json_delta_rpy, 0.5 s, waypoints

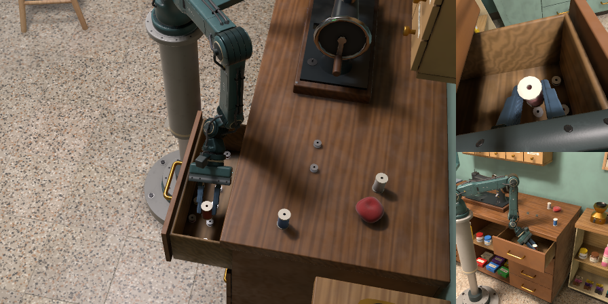R 462 -197 691, 58 -52 -63, -66 -75 0, 29. Camera 1182 -608 2087, -49 33 -81, 55 83 0

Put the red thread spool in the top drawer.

{"arm": {"position": {"x": 23.1, "y": 4.8, "z": -47.3}, "rotation": {"roll": 0.5, "pitch": 0.2, "yaw": 11.4}, "grip": 0.00}}
